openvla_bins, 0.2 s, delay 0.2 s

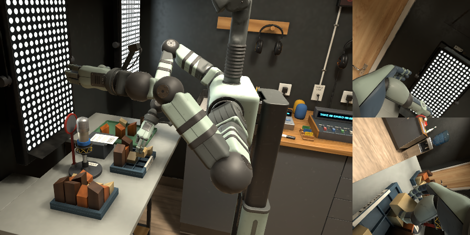R -149 132 1243, -35 84 42, -23 36 -90, 33, tips 13 16 104, 20 62 105, 5 62 105, -8 36 46. L -236 -132 785, -36 -30 88, 93 -5 37, 81, tips 13 10 103, 18 -89 104, 3 -89 105, -11 -90 102. Base. Camera 710, 7 -92 -38

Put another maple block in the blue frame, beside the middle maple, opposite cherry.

127 137 132 128 128 128 59 128 128 128 128 128 128 128 128 128 128 128 128 128 128 128 128 128 128 255 128 128 128 128 128 128 128 128 128 128 128 128 128 128 128
